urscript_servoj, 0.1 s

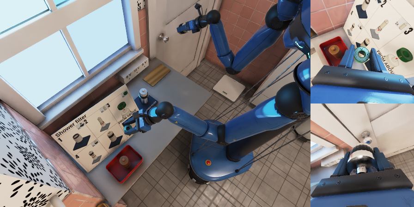R joints 24 6 140 -1 -95 -160, 496 -399 297, 70 -31 -65, -58 -77 -25, 59. L joints 2 13 111 -15 -73 -164, 646 291 219, 74 28 -61, 35 -94 0, 41. Torso joints 716. Base. Camera 436 603 1034, 12 -50 -86, -97 -23 0
servoj([0.4108, 0.0969, 2.4358, -0.0094, -1.6645, -2.8001]) # right
rq_move(94) # right
servoj([0.0352, 0.2196, 1.9315, -0.2642, -1.2777, -2.8669]) # left
rq_move(143) # left
set_torso([0.716])
set_base([0.000, 0.000, 0.0000])

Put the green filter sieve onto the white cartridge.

servoj([0.4114, 0.0972, 2.4359, -0.0084, -1.6649, -2.8003]) # right
rq_move(126) # right
servoj([-0.0532, 0.2264, 1.9629, -0.2624, -1.3152, -2.8765]) # left
rq_move(175) # left
set_base([0.000, 0.000, 0.0002])
